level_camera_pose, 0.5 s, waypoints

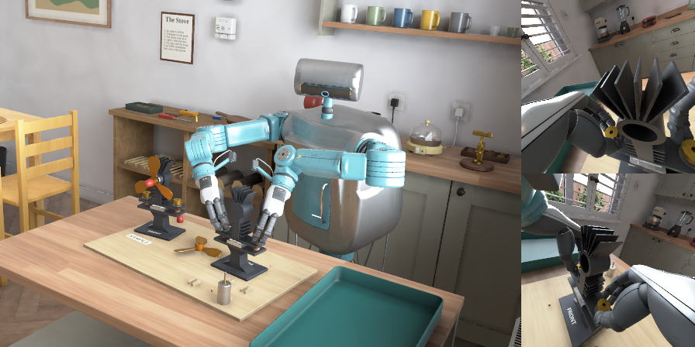R -57 577 1423, 42 91 -3, -7 0 -100, 22, tips 15 28 124, 21 65 125, 4 65 125. L 34 577 1354, -35 94 -2, -6 0 100, 22, tips 15 -28 125, 21 -64 126, 4 -65 126. Base. Camera 707, 2 29 96, 100 -7 0
R486644606542591497493500400022t500500500i500500500m500500500 L509644589465594498494500600022t500500500i500500500m500500500 B500500500

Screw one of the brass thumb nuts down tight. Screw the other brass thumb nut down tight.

R486645606538591483460500409002t502518495i499489497m500495498 L509644589467594509527500596003t501488497i500509498m500505498
